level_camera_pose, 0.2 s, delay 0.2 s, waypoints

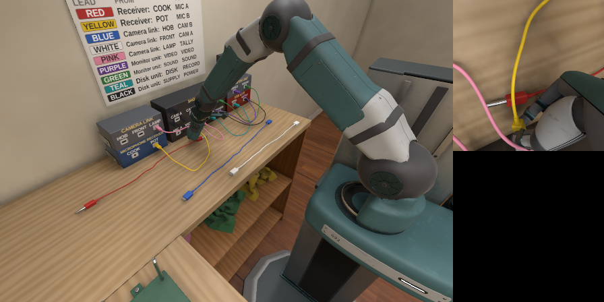R -134 500 783, -12 51 85, -47 73 -50, 2, tips 15 34 125, 17 57 126, 6 45 62. Base. Camera 540, 0 62 79, 100 0 0
R466625446488551585453573450002t500500500i500500500m500500500 B500500500

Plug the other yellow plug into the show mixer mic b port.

R466625446474536590459580457000t502515496i501486495
